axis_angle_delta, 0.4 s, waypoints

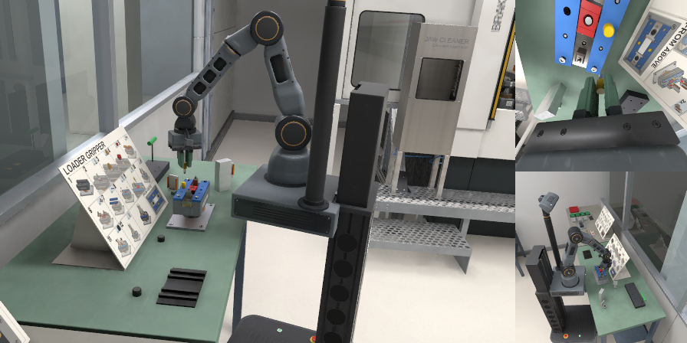R 381 103 1022, 1 0 -100, 71 70 0, 13. Base. Camera -263 1348 1516, 28 -89 -34, -94 -32 6

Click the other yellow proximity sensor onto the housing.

position: -7.7 3.9 -0.7; rotation: 0.18 0.81 -0.56 0.6; gripper: 0.0
base: 0.0 0.0 0.0
